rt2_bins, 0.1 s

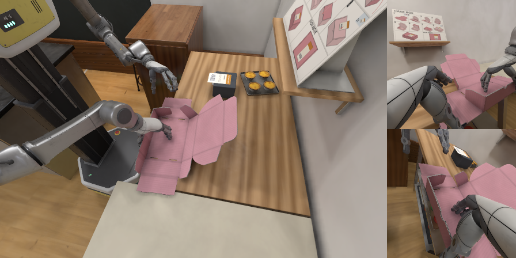R 517 -97 848, -10 -12 -99, 70 70 -16, 103, tips 9 -7 133, 25 112 135, 6 114 135, -11 113 131. L 475 137 906, 30 -59 -75, -92 3 -39, 104, tips 9 10 133, 25 -111 135, 6 -113 135, -12 -114 131. Base. Camera 812 -436 1478, -18 55 -81, 96 27 -3

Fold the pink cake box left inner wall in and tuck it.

0 128 128 128 128 128 128 0 128 128 128 128 128 128 128 128 128 128 128 128 126 129 124 119 118 130 0 128 128 128 128 128 128 128 128 128 128 128 128 128 128 128
